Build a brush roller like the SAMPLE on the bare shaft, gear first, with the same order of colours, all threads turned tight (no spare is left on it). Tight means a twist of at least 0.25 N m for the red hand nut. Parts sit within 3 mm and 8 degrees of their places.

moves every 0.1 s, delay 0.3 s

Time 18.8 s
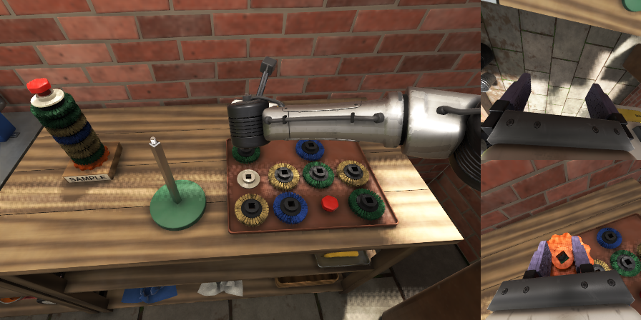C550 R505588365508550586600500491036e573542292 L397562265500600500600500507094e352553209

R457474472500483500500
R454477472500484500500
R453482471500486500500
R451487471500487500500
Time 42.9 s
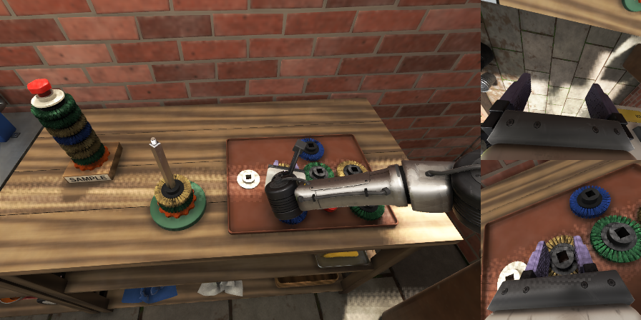C550 R531636356517550585598500480037e588570293 L397562266500600500600500507094e351554209

hold
R500492500
R498481499
R494466498500499500500
R489455497500498500500
R482449495500494500500
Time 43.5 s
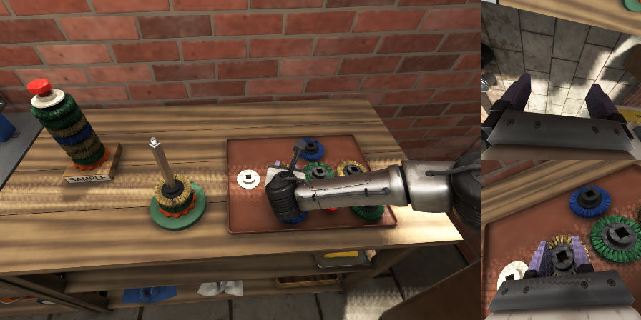C550 R531634356517550585598500480036e589568293 L397562265500600500600500507094e351554209

R476448493500490500500e501466494
R471450491500486500500e500466493
R467452490500484500500e498469493
R465455490500483500500e496473494
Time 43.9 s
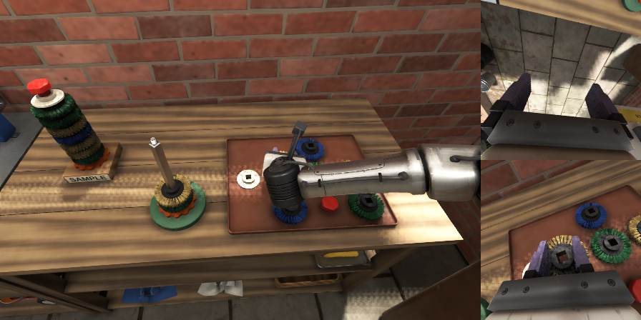C550 R525616354512550586599500486036e590556291 L397562266500600500600500507094e351554209

R462456489500482500500e495474494
R459459488500481500500e493475494
R458461487500481500500
R456464486500481500500
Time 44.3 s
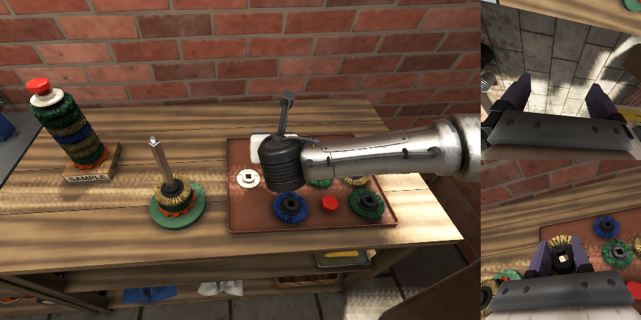C550 R511595350492550586600500509036e588543289 L397561265500600500600500507094e352553209

R454465485500481501500
R451469485500482501500
R450473485500483500500
R447479484500484500500
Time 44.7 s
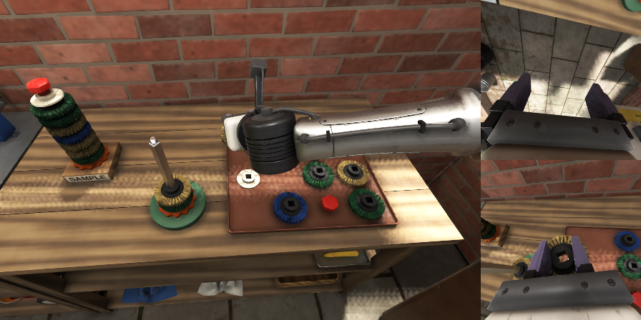C550 R494580344469551581593500536036e583534287 L397562265500600500600500507094e352553209

R447484484501486500500
R449494486501490500500e463496503
R454502488500494501500e463500503
R467507491
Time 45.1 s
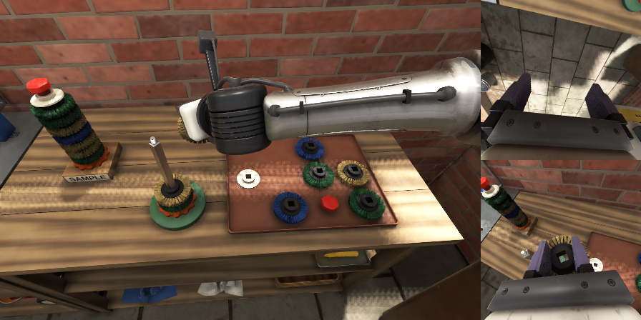C550 R472569338451551571582500557036e571530287 L397562266500600500600500507094e352553209

R481508495
R492505499
R498502500
hold
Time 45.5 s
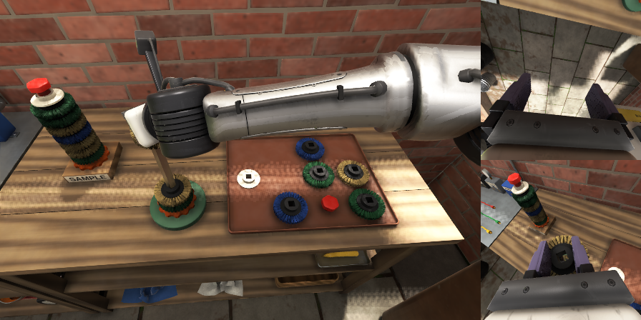C550 R455570333445550567578500563036e559530288 L396561265500600500600500507094e352553209

hold
R501504500
R501507500500499500500
R500510501
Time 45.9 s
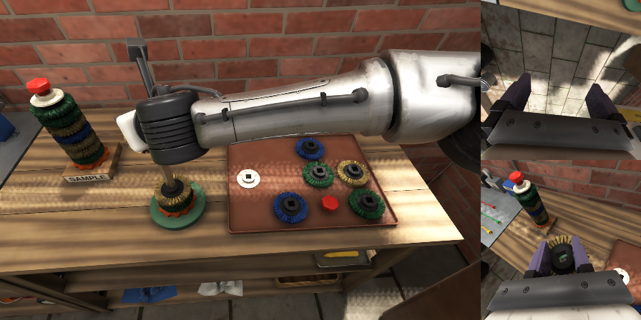C550 R454571333445550567578500563036e558531288 L397561265500600500600500507094e352553209

R500509501
R500509500
R500510499
R500517500
